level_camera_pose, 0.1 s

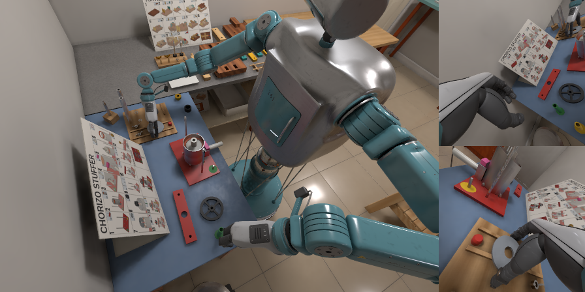R -232 816 635, 0 100 0, 15 0 -99, 92, tips 15 -8 124, 21 97 127, 4 101 125. L 107 539 87, 0 100 0, 100 0 -1, 35, tips 15 -22 124, 21 -72 125, 4 -72 125. Base. Camera 840, 8 83 55, 99 -10 0
R442704409500600500515500401092t500500500i500500500m500500500 L527635272500600500600500499035t500500500i500500500m500500500 B500500500

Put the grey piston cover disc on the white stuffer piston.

R442704409500600500515500401077t500511500i500496498m500488500 Lm500501500
